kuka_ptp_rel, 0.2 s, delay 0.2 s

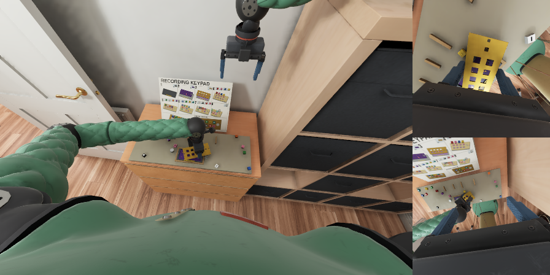R joints 127 30 -126 120 113 -63 74, 637 -62 460, 0 0 -100, 0 -100 0, 110. L joints 46 42 -82 122 51 -89 9, 521 92 70, 0 0 -100, -94 -34 0, 72. Torso joints 839. Camera 134 8 804, 54 5 -84, 10 -100 0

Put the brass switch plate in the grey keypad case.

L: PTP_REL {A1 0.73, A2 1.02, A3 -1.00, A4 0.45, A5 0.20, A6 0.60, A7 -4.91}
L: GRIP(62.0)
